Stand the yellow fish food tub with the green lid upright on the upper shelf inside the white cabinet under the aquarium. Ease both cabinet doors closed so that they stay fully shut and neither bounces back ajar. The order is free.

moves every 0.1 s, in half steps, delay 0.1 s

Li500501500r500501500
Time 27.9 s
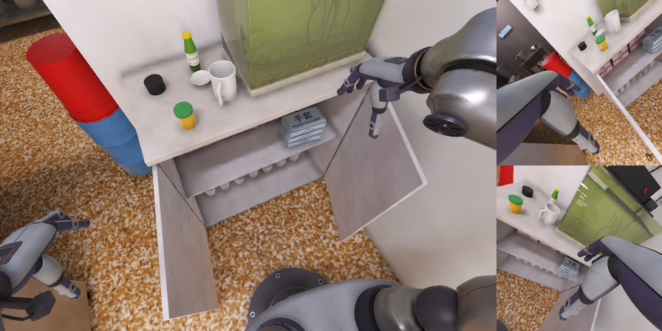C561 R556601342500600500473500596105t516488636i528615637m505616638r482616634 L416617270500600500526500403106t517512636i528385637m505384638r482384634

L502504511503498496500t500495501i500505501m500505500r500505500
L504508525509494494500i499505501
L506516544514490490500m500505500r500505500
L510520559519486485500t500495501i500503500m500500501r500502500
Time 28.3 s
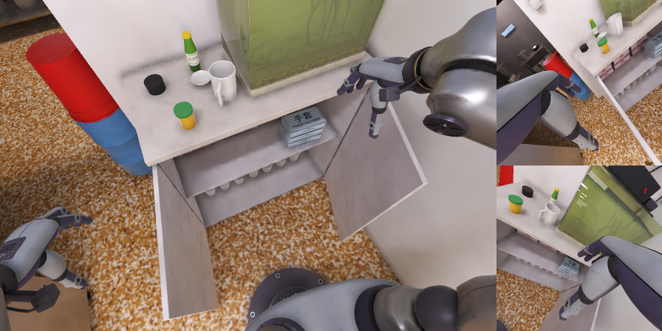C561 R556601342500600500473500596105t516488636i528615637m506616638r482616634 L417618273504600504529503404102t517508637i528390638m506389638r483388634

L512524571522484481500t500499500i500501500m500501500
L513524575524482480500
L513526577524482480500
L513526577526482480500t500501500
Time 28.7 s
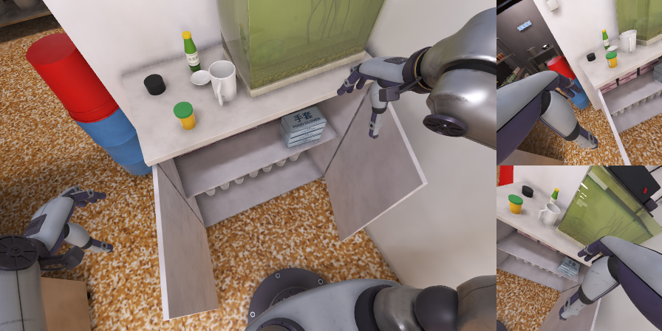C561 R556601342500600501473500596105t516488636i528615637m505616638r482616634 L420622287514597519540511409099t517506637i528391638m506390638r483390634

L515528578526482478500
L515528578524480478500
L515526578522478478500
L515526578522478480500
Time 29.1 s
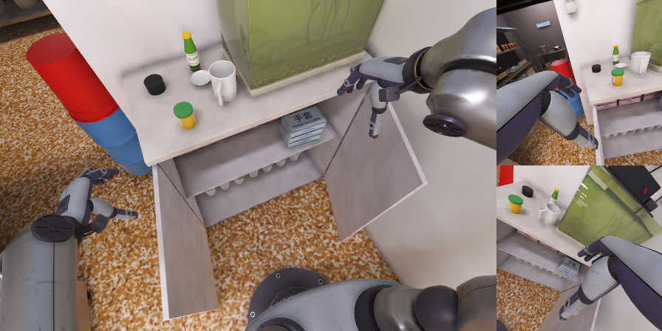C561 R556601342500600501473499596105t516488636i528615637m505616638r482616634 L423628307527588540556520420100t517507637i528391638m505390638r483390634

L517526578522478480500
L519526576520478479500
L519526576518476479500
L519526576518476479500
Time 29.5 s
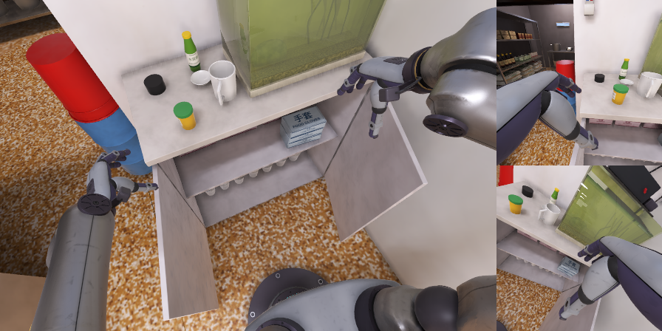C561 R556601342500600501473499596105t516488636i528615637m505616638r482616634 L427634325532576557572520434100t517507637i528391638m506390638r483390634

L521524575518474481500
L523526575516472480500
L524524573514472480500
L522522571513472482500
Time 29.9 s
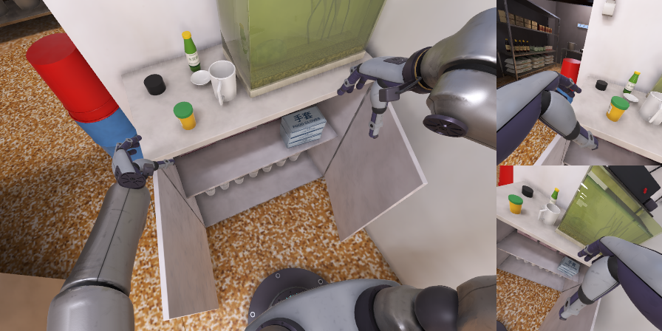C561 R556601342500600501473499596105t516488636i528615637m505616638r482616634 L432639342529563572586515452100t517507637i528391638m506390638r483390634

L524522569513470484500
L526522570513470484500
L525522565513472484500
L524520557513474486500
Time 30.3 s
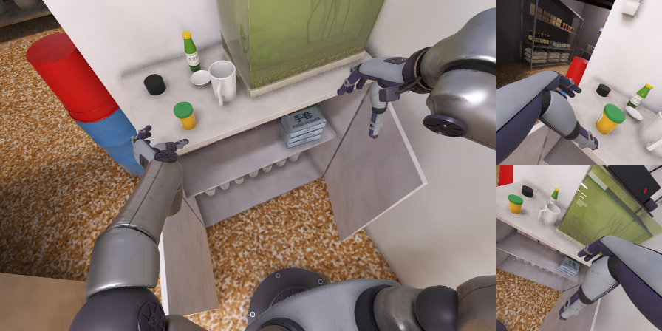C561 R556601342500600501473499596105t516488636i528615637m506616638r482616634 L437643357519553583596507473100t517507637i528391638m506390638r483390634

L520516546510476490500
L514512533508482491500
L509508520505490495500
hold
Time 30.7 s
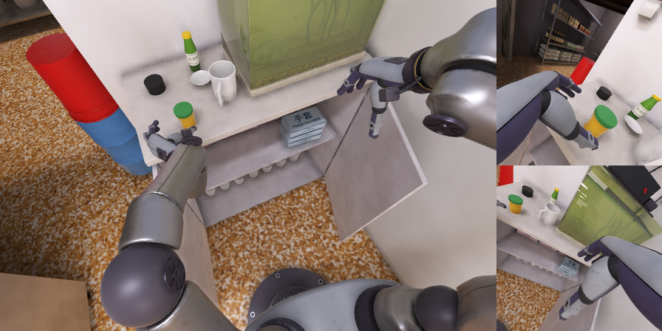C561 R556601342500600501473499596105t516488636i528615637m506616638r482616634 L440646366510546588599500489100t517507637i528391638m506390638r483390634

hold
L500500502
L503506515t500494500i499505500m500506500r501506500
L507512530t500489500i499511500m500511500r501511500
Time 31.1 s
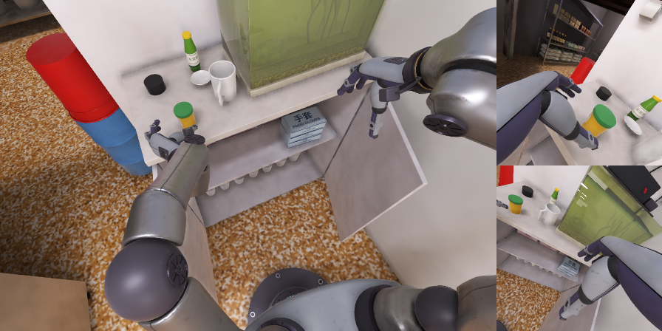C561 R556601342500600500473500596105t516488636i528615637m505616638r482616634 L440646367509545589599500490099t517507637i528391638m505390638r483390634

L511518543t500496501i500502500m500501500r500505500
L509520550t500501500i500499500m500501500
L509522552t500498500i500502500m500504500r500503500
L507520550t500499499i500503500m500505500
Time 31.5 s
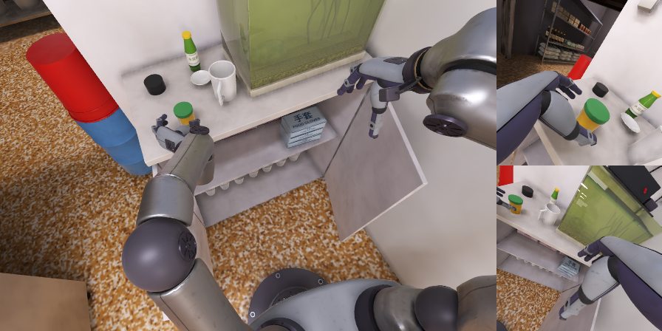C561 R556601342500600501473499596105t516488636i528615637m506616638r482616634 L442650377509546589599500489089t517501638i527395638m506395638r483396634

L507518542t500499499m500505500
L505514531t500498500i500503500
L501506516t500497500i500501500
Lt500488500i500506500m500504499
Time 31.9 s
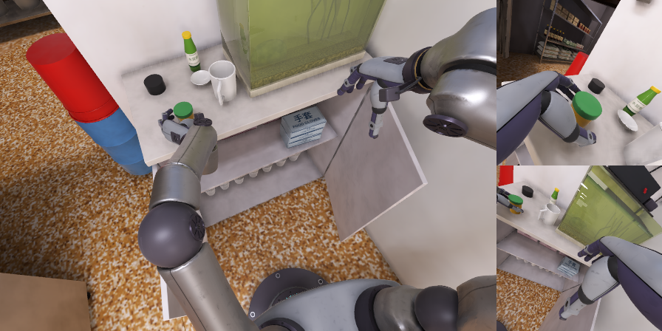C561 R556601342500600501473499596105t516488636i528615637m505616638r482616634 L444654385510546589599500489081t517498637i527400638m506401638r484401634

Lt500501500i500498500m500501500
Lt500494500i500504500m500502500
Lt501495500i499506500m500506500r501508500
Lt502483500i499509500m500505501r501509500
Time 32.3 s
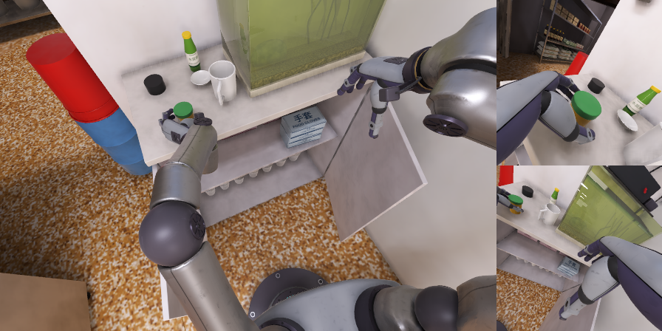C561 R556601342500600500473500596105t516488636i528615637m505616638r482616634 L444654385509545589599500489073t517493637i527402639m505403638r484401634

Lt501484500i500504501m500504502r501506501
Lt501483500i500504501m500504502r500504501
Lt501484499i500504501r500504501
Lt501484498i500504501m500504501r501505501
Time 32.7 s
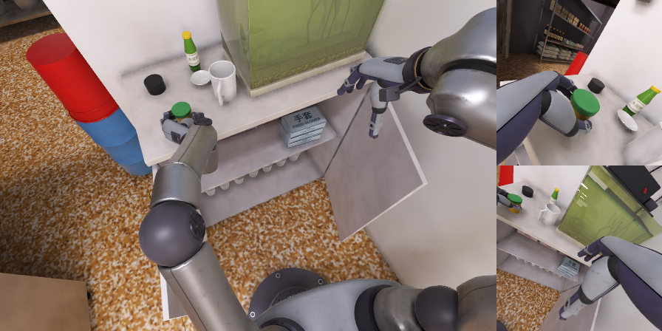C561 R556601342500600500473500596105t516488636i528615637m505616638r482616634 L444654385509545589599500489052t518476638i526408639m505409640r485409635

Lt500484498m500504502r501506500
Lt498483498i500504501r501506500
Lt497483497i499506501m500505501r501507500
Lt497483497m500506499
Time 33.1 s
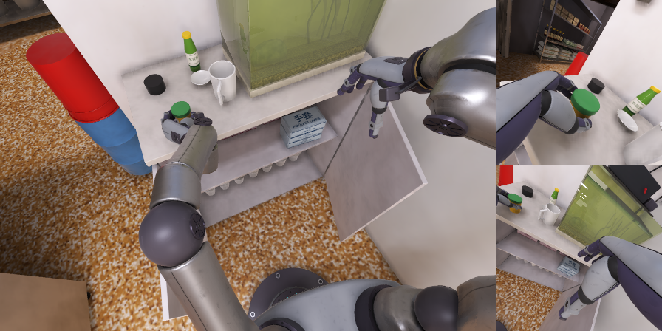C561 R556601342500600500473500596105t516488636i528615637m505616638r482616634 L444654385509545589599500489051t518474639i526406640m506408642r485412636

hold
hold
L503482494
L507462485
L518448465
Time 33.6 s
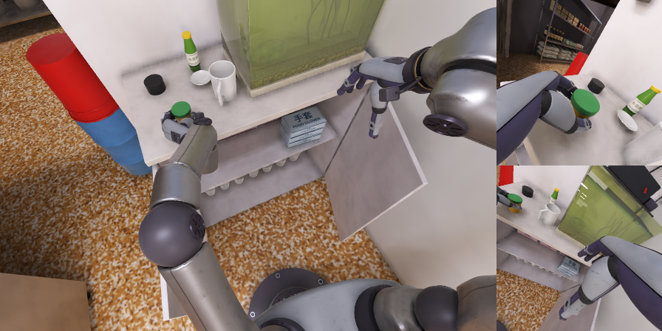C561 R556601342500600500473500596105t516488636i528615637m506616638r482616634 L444654385509546589599500489051t517475639i526407641m505409642r485412636

L530452444
L542468424
L552490414500502500500
L557506411
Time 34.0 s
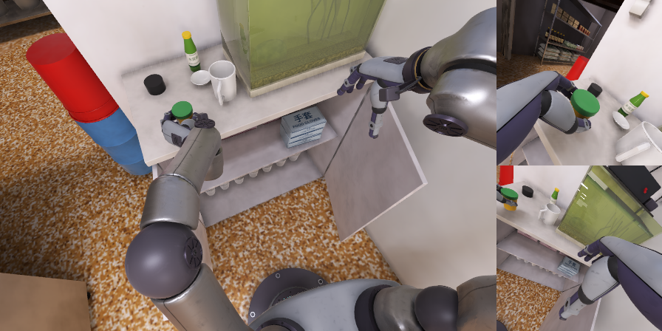C561 R556601342500600500473500596105t516488636i528615637m506616638r482616634 L448644376509545589599500489051t517475639i526407641m505409642r485412636

L556520414
L551544428500502500500
L547568441
L539590462
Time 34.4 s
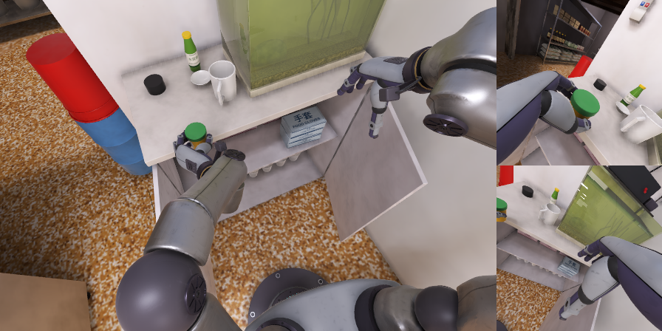C561 R556601342500600500473500596105t516488636i528615637m506616638r482616634 L460646357510545589599500489051t517475639i526407641m505409642r485412636

L530600479500502498500
L521606494
L516606501498502500500
L513608506
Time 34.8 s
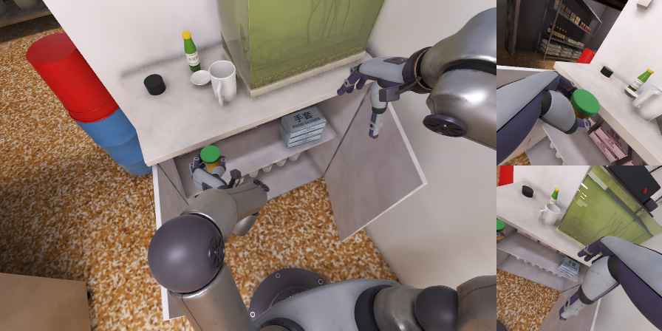C561 R556601342500600501473499596105t516488636i528615637m506616638r482616634 L468669350512545589599500487051t517475639i526407641m505409642r485412636

L511606508500502500500
L508606514
L505604519500502500500
L499602526
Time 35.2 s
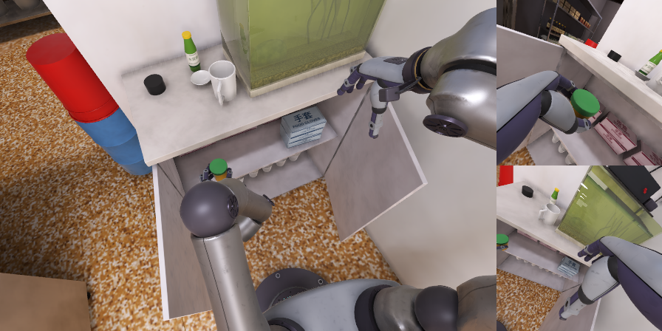C561 R556601342500600501473499596105t516488636i528615637m506616638r482616634 L470692352513545588599500485051t517475639i526407641m506409642r485412636

L496600534
L493598541500502500500
L488592547
L480588555
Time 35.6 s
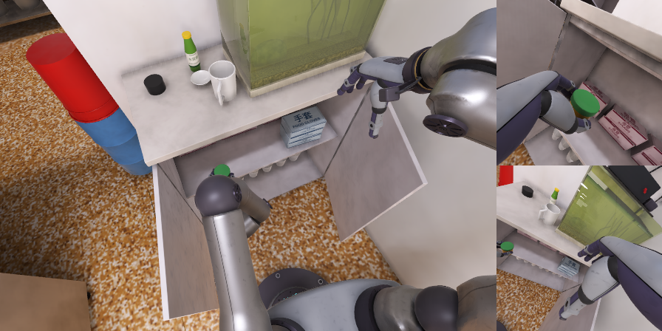C561 R556601342500600501473499596105t516488636i528615637m505616638r482616634 L470712358514545588599500485051t517475639i526407641m506409642r485412636

L477582563
L472574566
L469570572498502502500
L466568575
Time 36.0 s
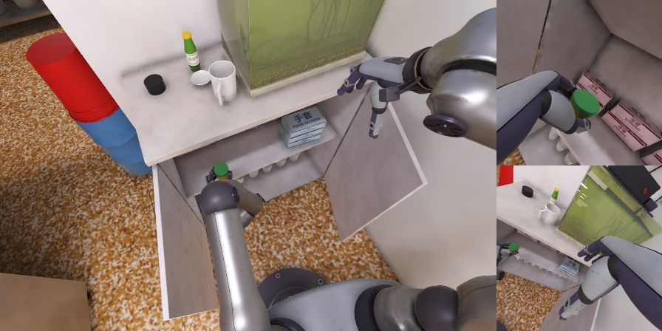C561 R556601342500600501473499596105t516488636i528615637m506616638r482616634 L465732372515545588599500484051t517475639i526407641m505409642r485412636

L469566574
L467568571
L470570568
L474576556
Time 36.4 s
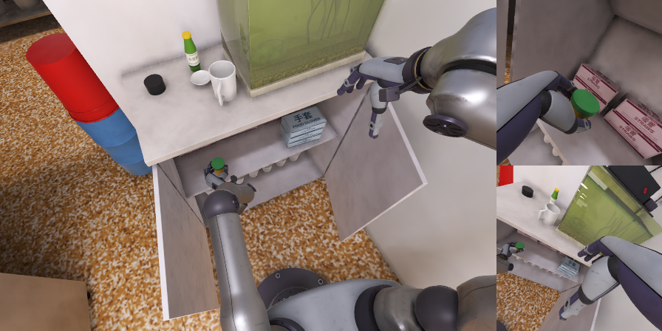C561 R556601342500600501473499596105t516488636i528615637m505616638r482616634 L459748388515546588598500483051t517475639i526407641m505409642r485412636

L482576542
L490564525
L494546513
L495522505
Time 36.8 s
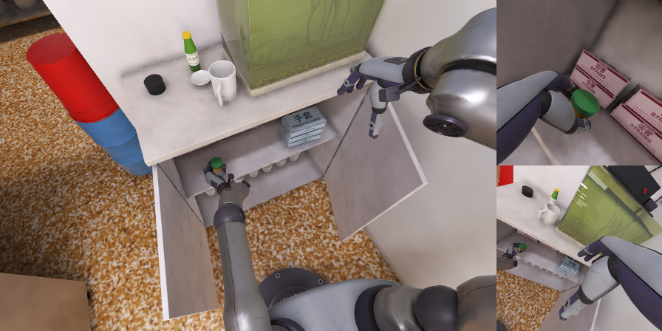C561 R556601342500600501473499596105t516488636i528615637m506616638r482616634 L455763398515546588598500483051t517475639i526407641m506409642r485412636

hold
hold
hold
hold
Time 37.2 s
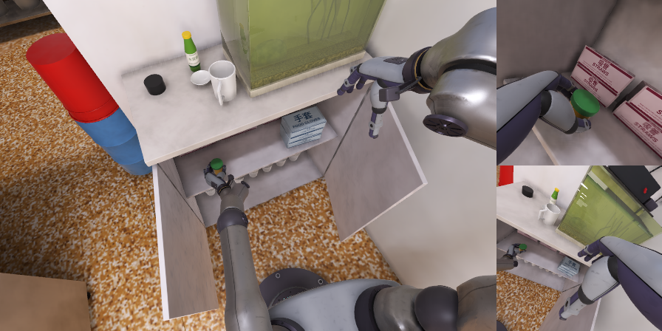C561 R556601342500600500473500596105t516488636i528615637m506616638r482616634 L454768398515546588599500483051t517475639i526407641m506409642r485412636

L502498502
hold
hold
hold
L500502500
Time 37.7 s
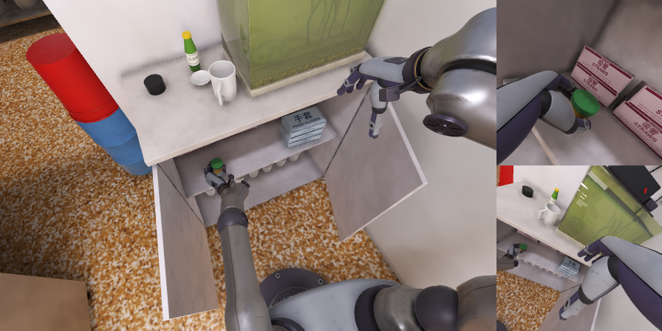C561 R556601342500600500473500596105t516488636i528615637m505616638r482616634 L455767399515546588599500483051t517475639i526407641m506409642r485412636

L500506500
L498510500
L498510500
L500512500
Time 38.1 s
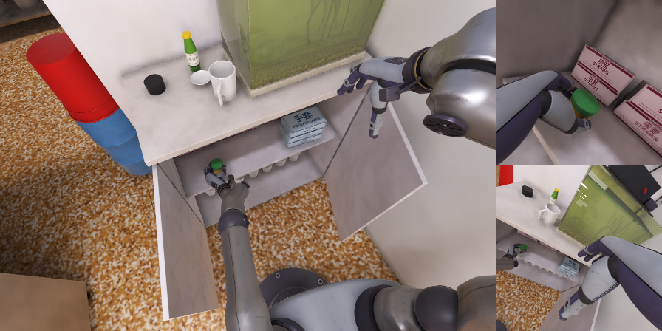C561 R556601342500600500473500596105t516488636i528615637m506616638r482616634 L454769399515546588599500483051t517475639i526407641m505409642r485412636

L502512500
L500512500
L500510500
L500512500
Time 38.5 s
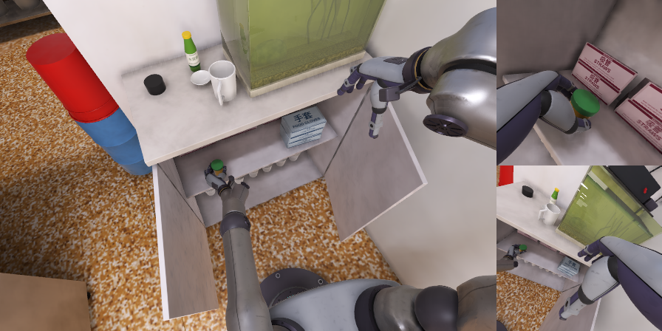C561 R556601342500600500473500596105t516488636i528615637m505616638r482616634 L454771399515546588599500483051t517475639i526407641m506409642r485412636

L500498500
L500498498
hold
hold
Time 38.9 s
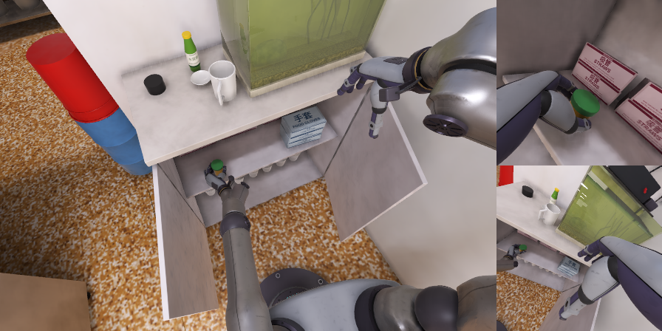C561 R556601342500600500473500596105t516488636i528615637m505616638r482616634 L454771399515546588599500483050t517475639i526407641m506409642r485412636

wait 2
L502502498t499489498i500503500m500503499r500504500
Lt500498500i500501500m500501500r500501500
Lt500501500i500499500m500499500r500499500
L500502500t500502500i500499501m500499500r500498500
Lt499502500i500498501m500498500r500498500
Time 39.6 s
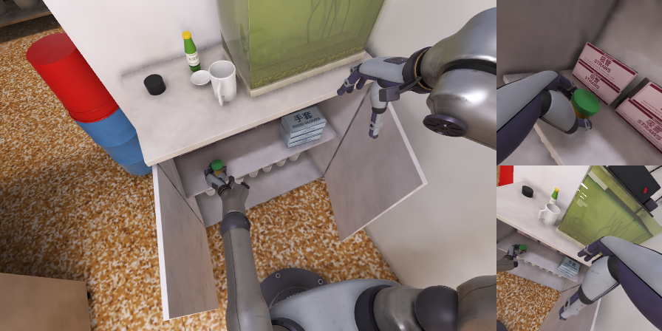C561 R556601342500600500473500596105t516488636i528615637m505616638r482616634 L454771399515546588599500483053t518476639i526406641m506408641r485412636

Lt499502500i500500501m500497500r500497500
Lt499508498i501491498m500494498r499493499
Lt499517497i502484496m500492497r499490498
L498494489t500522498i502483496m500490497r499487498
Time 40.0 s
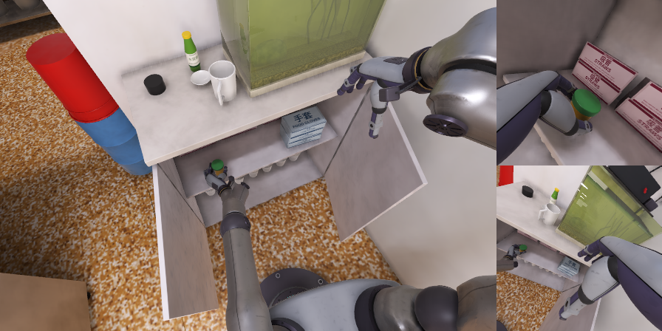C561 R556601342500600500473500596105t516488636i528615637m506616638r482616634 L454772399515546588599500483063t517482638i527400641m506403641r484406636

L496484477t500517499m500493498
L494474464m500497499r500495499
L492468454
L489464445i500499500
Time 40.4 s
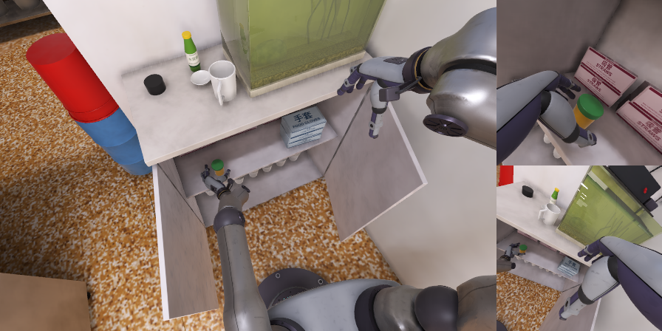C561 R556601342500600500473500596105t516488636i528615637m506616638r482616634 L454767393515546588599500483094t517501637i528386638m506395638r483395634

L490464443
L491468448
L493472458t500499500r500501500
L496484477
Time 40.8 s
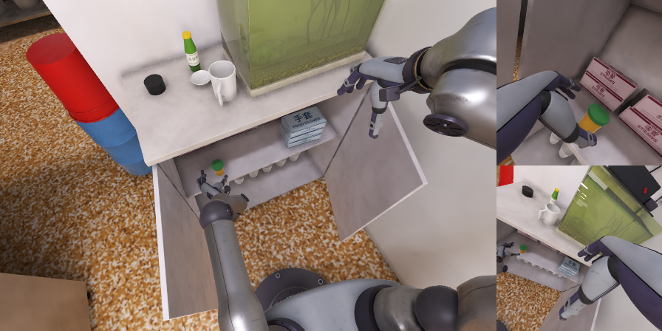C561 R556601342500600500473500596105t516488636i528615637m505616638r482616634 L451760381515546588599500483095t517501637i528385637m505396638r483395634

hold
hold
L500500500i500501500
R502502500t500502501i500497501m500497500r500497500 L500496498t500496500i500503501m500503500r500503500
R516508503502500502500t500508501i499492501m500492500r501492500 L499480494497506504500t500491500i499508501m500508500r501509500
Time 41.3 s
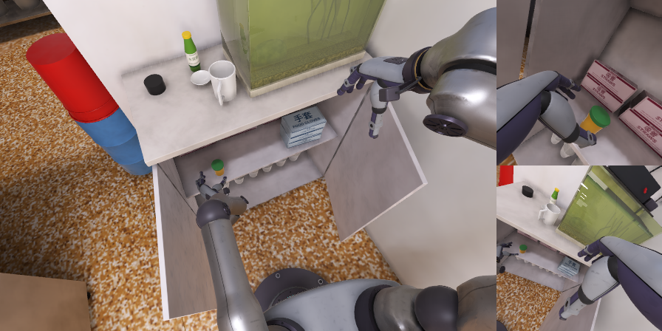C561 R556601342500600500473500596105t516488636i528615637m505616638r482616634 L451759379515546588599500483094t517501637i528385637m506396638r483396634

R532514506503500505500t500511501i499489501m500488500r501488500 L500458486495510507500t500487500i499512500m500512500r501512500
R548524504505500509500t500513500i499489500m500488500r501488500 L502432476492516513500t500488500i499511500m500512500r501512500
R560534507506500511500t500511500i499491499m500488500r501489500 L503412470489522516500t500489500i499510499m500512500r501512500
R570538508508502510500t500511500i499491500m500488500r501488500 L502402464487524518500t500490500i499511500m500512500r501512500
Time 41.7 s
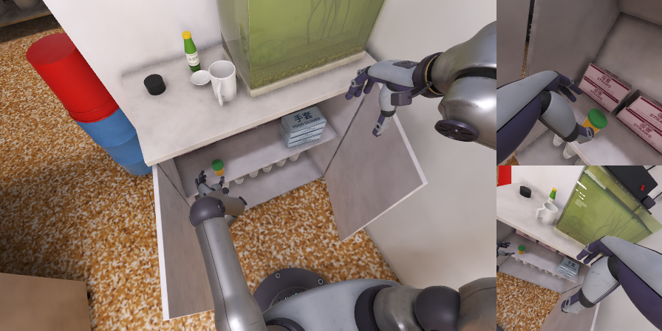C561 R560604343498600502473497596092t517497637i527605639m505606638r483606634 L451753377518549585597503478074t517491637i527395638m506405638r484406634

R573544511509504508500t500513500i499490500m500488500r501488500 L503400462486524520500t500491500i499512500m500512500r501512500
R574548515507504507500t500513500i499488500m500488500r501489500 L505398460488524520500t500491500i499512500m500511500r501507500
R571550521505506505500t500511500i499490500m500488500r501488500 L503398458490524521500t500492500i499512500m500505500r500505500
R567552524506508501500t500510500i499489500m500488500r501488500 L502400456492524521500t500498500i499512500m500504500r500503500
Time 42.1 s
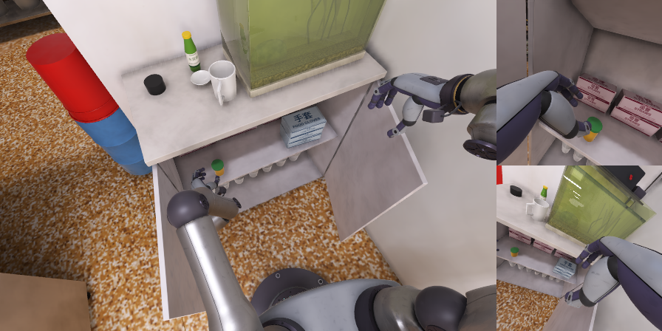C561 R577614346490599508476490596060t517514637i526592638m505590638r485590634 L452729367524561576590516459045t517478637i526411638m505421638r486421634

R564554528504508499500t500509500i499488500m500489500r501488500 L500400453494524521500t500498500i499511500
R561556531502506498500t500509500i499492500m500495500r501494500 L498400453494524521500t500498500i500505500
R559556535500506498500t500503500i499493500m500496500r500496500 L496400453494524523500t500499500i500501500
R559556535500508498500t500503500 L493400450496522524500t500493498i500503499m500503499
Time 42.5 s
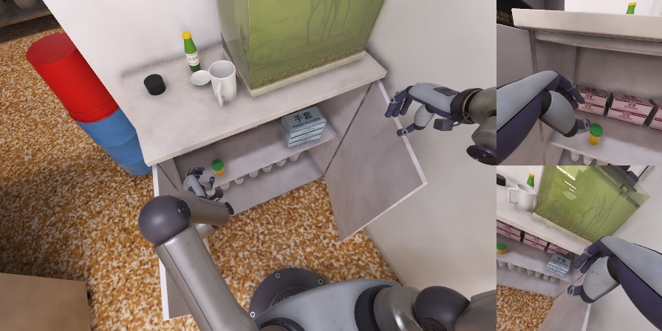C561 R590624351489599511480487597038t517524637i525579638m505577638r486578634 L453710358526568569580526445034t517474637i525423638m506425638r486424634

R559556535500508498500t500504499i500495499m500497499 L487404449496520524500t500499500i500502500m500501500
R559556533502506500500t500502500i500499500m500499500 L479406449496518524500t500494499i500505499m500502499
R561556531502506500500 L469410448498516522500t501490498i499506499m500502499
R564554526504506501500 L457416444498514522500t500502500i500499500m500499500
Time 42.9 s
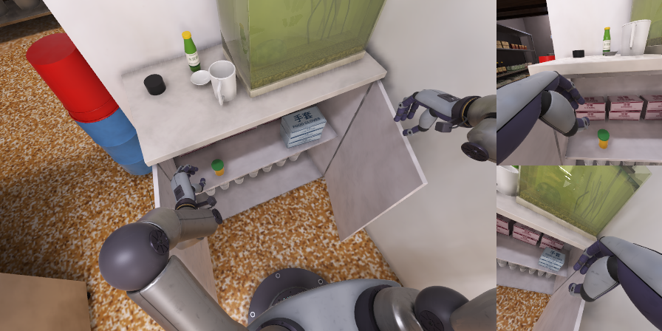C561 R604638360490599511485487598028t517529637i524573638m506574637r486575634 L450687345522575562562538432027t517470636i525426638m506427638r486424634

R567554522504506501500i500501500 L449422444496510520500t499505501m500498501
R570552517506506501500 L441428443495508519500i500496501
R573552511508506503500 L435436442495506519500
R575548501509504504500 L432442439492504521500
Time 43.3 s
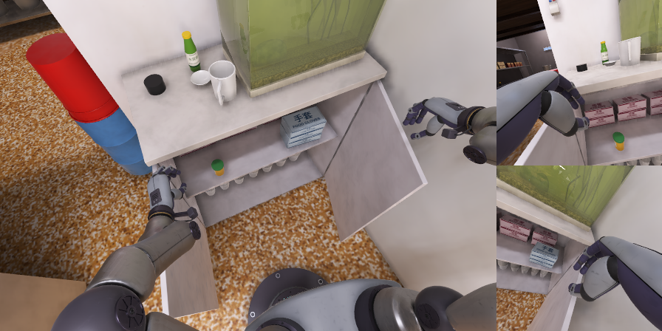C561 R617649364489598514489485598029t517528637i525574638m506575638r486575634 L441672334516579559551544426028t517470636i525426638m506426638r486424634

R574548495511504504500 L430454437488502520500
R572552486511502506500 L429474432482502521500
R566560481511500506500 L431498429478502520500
R551568475511498508500 L449534432473506515500
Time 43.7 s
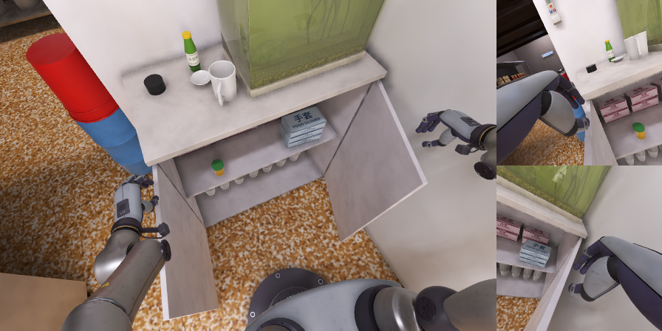C561 R634662364485596522493476597029t517528637i525575638m505575638r486575634 L423661319504586551540545420030t516472637i525425638m505426638r486424634

R538572470510494510500 L466566439470508509500
R519572471508492510500 L490582452473508501500
R505566472506490509500 L509584461476510498500
R496554479505490507500 L515570470480508496500
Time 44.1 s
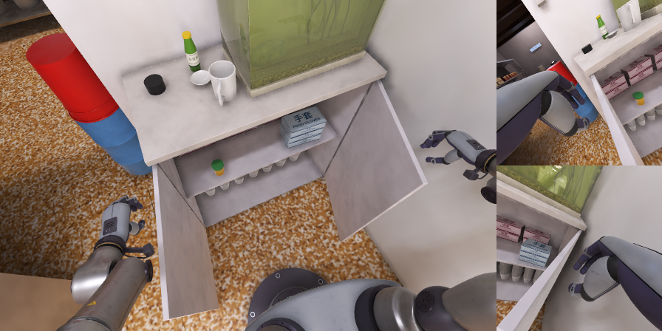C561 R642675359479594528491469595029t517528637i525575638m505575638r486575634 L415671306499594535534533412030t516472637i525425638m505426638r486424634

R495538483503492507500 L514550480487506496500
R495520491 L510526490492504497500
L505508497
R498502500500500500500
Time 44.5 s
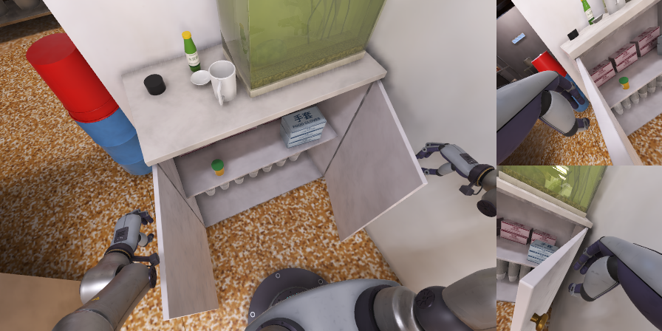C561 R641686354472591530487465593029t517528637i525575638m506575638r486575634 L418684300503597522529520406030t516472637i525425638m505426638r486424634

R500500500
R500500500 L500500502
R491500505500498502500 L505500507502498498500
R480502511501498504500 L512502514503498494500
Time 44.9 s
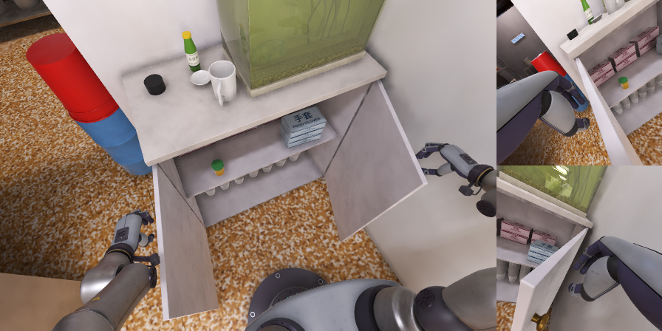C561 R641686354471591530487465593029t517528637i525575638m505575638r486575634 L418684300503597522529520406030t516472637i525425638m506426638r486424634

R471502515501498506500 L519502520505498493500
R462502518501498506500 L522502524506496491500
R458502521501496508500 L528504527508494489500
R451504522502496511500 L529504532508494489500
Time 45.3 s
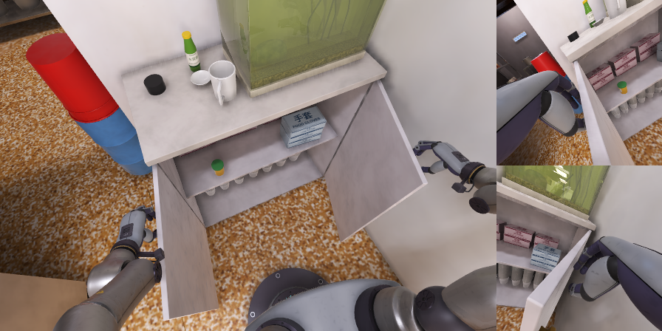C561 R636686357468590530487465593029t517528637i525575638m506575638r486575634 L422685303507597525531522408030t516472637i525425638m506426638r486424634

R449504525502496511500 L534504535508494489500
R446504527502496511500 L533504532508494487500
R444504527500498510500 L529504530508492487500
R445502525500498512500 L527504529508492489500
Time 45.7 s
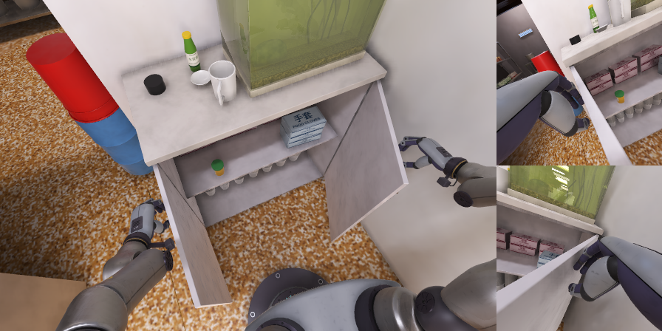C561 R624687363460587530487462592029t517528637i525574638m505575638r486575634 L429685311515594532539524411029t516472637i525426638m506426638r486424634

R445502525500498512500 L527504529508492489500
R446504527500500510500 L529504530508492489500
R448504527501500508500 L528504527506490489500
R451504526500500510500 L526504527506490491500
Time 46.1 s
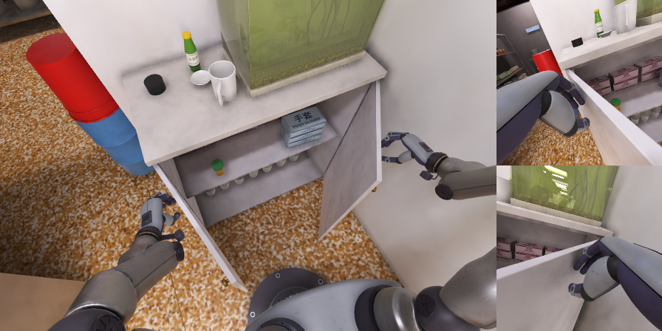C561 R611687368452583529489462592029t517528637i525574638m506575638r486575634 L435686317520590538546526415029t516472637i524427638m506426638r486424634

R451504526500500510500 L526504527506490491500
R450502528503502509500 L526502527506490491500
R452504530501502508500 L528504527506492491500
R452504530501502508500 L528504527508492491500
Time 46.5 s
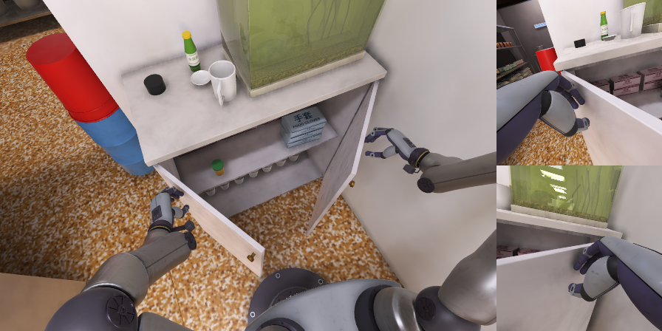C561 R600688374447579530492460592029t517528637i525574638m505575638r486575634 L441687323523587544555525420029t516472637i525426638m506426638r486424634

R454504530501504508500 L528504527508492491500
R454504530501504508500 L528504527505490493500
R458504533503504509500 L527504529505490493500
R458504533503504509500 L529504532505492493500
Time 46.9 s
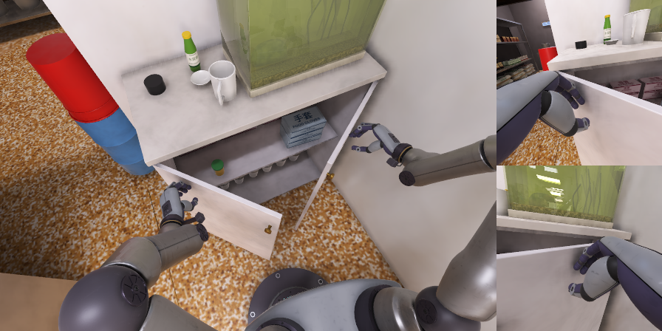C561 R590689381443576531497460592029t517528637i525574638m505575638r486575634 L447687329525583549562526426029t516472637i525426638m506426638r486424634

R460504533501506506500 L529504534507492495500
R462504532501506506500 L526504535507490495500
R464506530503506507500 L524506537507490495500
R466506531503506507500 L524506537507490495500
